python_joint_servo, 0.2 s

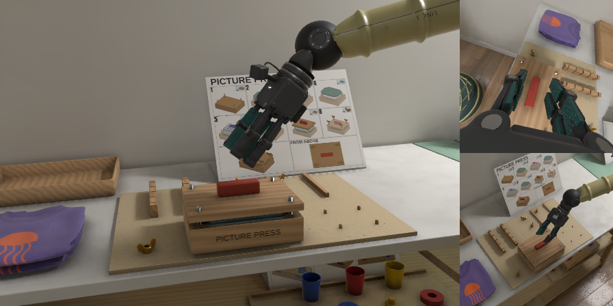R joints 106 32 71 103 119 40 -30, 734 97 174, 4 64 -77, 100 -5 1, 45. Torso joints 577. Base. Camera -13 318 376, 93 -25 -26, -26 -96 -4
arm.servo_j([1.845, 0.559, 1.232, 1.805, 2.080, 0.698, -0.525])
arm.gripper.move(0.045)
torso.move(0.577)
base.move(0.000, 0.000, 0.000)

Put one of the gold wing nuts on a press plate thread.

arm.servo_j([1.903, 0.435, 1.206, 1.754, 2.045, 0.789, -0.510])
arm.gripper.move(0.042)
base.move(0.000, 0.000, -0.001)
